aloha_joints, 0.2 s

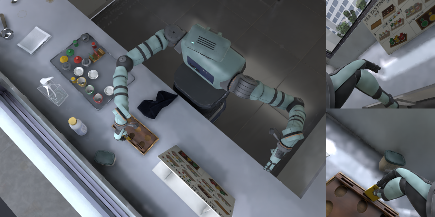R joints 94 37 -60 68 99 -92 84, 655 -51 84, -24 20 -95, 97 -2 -25, 0, tips 13 33 104, 19 44 106, 2 44 105. L joints -35 57 80 124 118 -109 48, 253 563 145, 0 -1 -100, -94 -34 0, 81, tips 13 10 103, 18 -89 104, 3 -89 105. Torso joints 170. Base. Camera 781 306 1479, -26 -22 -94, -68 73 2
[-0.612, 0.990, 1.404, 2.160, 2.052, -1.902, 0.835, 1.00, 0.013, 0.010, 0.103, 0.018, -0.089, 0.104, 0.003, -0.089, 0.105, 1.644, 0.638, -1.054, 1.184, 1.725, -1.605, 1.460, 0.00, 0.013, 0.033, 0.104, 0.019, 0.044, 0.106, 0.002, 0.044, 0.105, 0.170, 0.000, 0.000, 0.000]

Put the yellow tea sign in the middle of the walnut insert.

[-0.612, 0.990, 1.403, 2.159, 2.051, -1.902, 0.834, 1.00, 0.013, 0.010, 0.103, 0.018, -0.089, 0.104, 0.003, -0.089, 0.105, 1.642, 0.627, -1.054, 1.164, 1.719, -1.598, 1.446, 0.00, 0.014, 0.048, 0.098, 0.017, 0.035, 0.102, 0.003, 0.037, 0.102, 0.170, 0.000, 0.000, 0.000]
